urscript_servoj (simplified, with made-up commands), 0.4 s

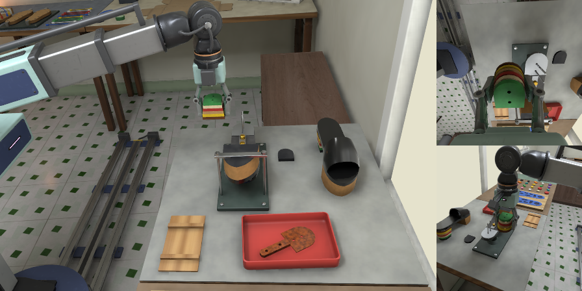R joints -16 99 115 97 0 -99 105, 690 177 913, 0 0 -100, 100 0 0, 55. Torso joints 545. Camera 801 -654 1386, -11 81 -57, 99 7 -8
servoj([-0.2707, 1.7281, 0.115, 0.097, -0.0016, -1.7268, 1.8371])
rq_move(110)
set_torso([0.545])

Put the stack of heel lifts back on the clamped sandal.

servoj([-0.2471, 1.7338, 0.147, 0.130, -0.0016, -1.7334, 1.8222])
rq_move(137)
